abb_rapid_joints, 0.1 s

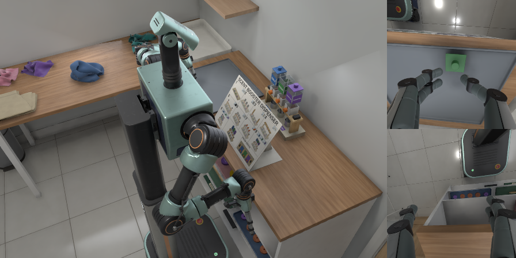R joints -40 8 135 0 -95 -80, 205 -279 40, 0 -11 -99, 9 99 -11, 126, tips 0 -75 146, 12 74 147, -12 74 147. L joints -8 69 61 84 -65 -120, 378 692 91, 18 -5 -98, -1 100 -5, 33, tips 0 26 146, 12 -24 147, -12 -25 147. Torso joints 830. Base. Camera -216 -892 1315, 24 66 -71, 92 -40 -6
T_ROB_R: MoveAbsJ [-40.1,8.0,135.0,-0.2,-94.9,-79.8], vmax, fine, tool0;
T_ROB_R: g_MoveTo 126.1;
T_ROB_R: Set_thumb [0.0,-74.9,145.6];
T_ROB_R: Set_index [11.5,73.7,146.7];
T_ROB_R: Set_middle [-11.5,73.7,146.7];
T_ROB_L: MoveAbsJ [-8.2,69.2,61.4,83.6,-65.2,-120.2], vmax, fine, tool0;
T_ROB_L: g_MoveTo 33.0;
T_ROB_L: Set_thumb [0.0,25.6,145.6];
T_ROB_L: Set_index [11.5,-24.3,146.8];
T_ROB_L: Set_middle [-11.5,-24.7,146.9];
Set_torso [830.1];
Set_base [0.0,0.0,0.0];

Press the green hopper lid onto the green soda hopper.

T_ROB_R: MoveAbsJ [-40.1,8.1,135.0,-0.2,-94.9,-79.8], vmax, fine, tool0;
T_ROB_R: Set_index [11.5,73.6,146.8];
T_ROB_R: Set_middle [-11.5,73.6,146.8];
T_ROB_L: MoveAbsJ [-5.5,66.6,57.8,80.2,-65.4,-122.8], vmax, fine, tool0;
T_ROB_L: g_MoveTo 32.9;
T_ROB_L: Set_thumb [0.0,25.3,145.5];
T_ROB_L: Set_index [11.5,-23.8,147.0];
Set_base [0.0,-0.1,0.0];
